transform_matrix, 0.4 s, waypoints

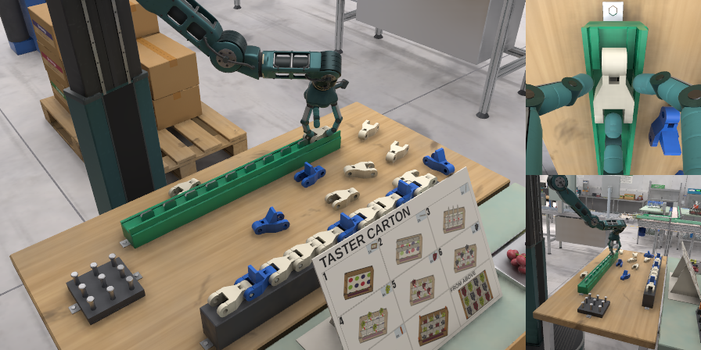R 433 334 79, 0 -3 -100, 75 -66 2, 45, tips 0 -31 152, 27 15 153, -26 15 152. Base. Camera 1229 -784 921, -55 59 -59, 75 66 -4
matrix: 0.665 0.747 -0.002 0.433 0.746 -0.665 -0.029 0.334 -0.023 0.018 -1.000 0.079; gripper: 0.045; thumb: 0.000 -0.031 0.152; index: 0.027 0.015 0.153; middle: -0.026 0.015 0.152
base: 0.000 0.000 0.000

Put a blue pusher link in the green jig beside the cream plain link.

matrix: 0.690 0.723 -0.009 0.437 0.723 -0.690 -0.023 0.324 -0.022 0.009 -1.000 0.110; thumb: 0.000 -0.032 0.152; index: 0.027 0.016 0.152; middle: -0.027 0.015 0.152
